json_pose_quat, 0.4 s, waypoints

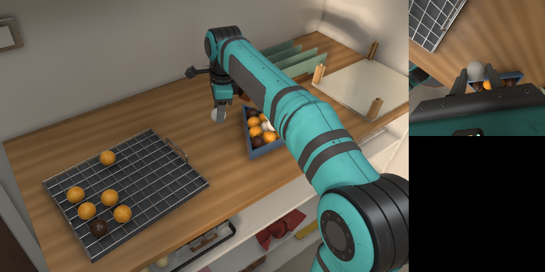R 613 -110 135, 0 1 -100, 91 -41 0, 42. Camera -27 336 781, 62 -38 -69, -51 -86 2
{"arm": {"position": [0.613, -0.110, 0.135], "rotation": [0.003, -0.840, -0.543, -0.003], "gripper": 0.042}}

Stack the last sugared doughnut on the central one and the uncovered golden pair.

{"arm": {"position": [0.592, -0.259, 0.122], "rotation": [-0.001, -0.840, -0.543, 0.000]}}
